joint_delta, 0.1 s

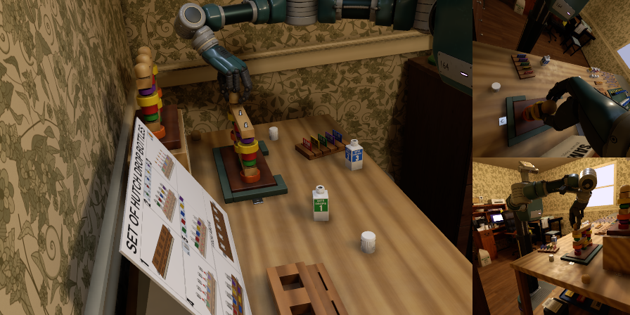R joints 96 31 -95 49 128 -110 -117, 587 -187 181, 1 1 -100, -78 63 0, 29, tips 14 25 124, 24 69 125, 6 68 125, -10 40 66, -21 39 59. Torso joints 699. Base. Camera 712 920 572, -9 -89 -45, -98 15 -10

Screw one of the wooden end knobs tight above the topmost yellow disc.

R499518507525507527540481t502519495i499493498m500493497r500500497l500500497
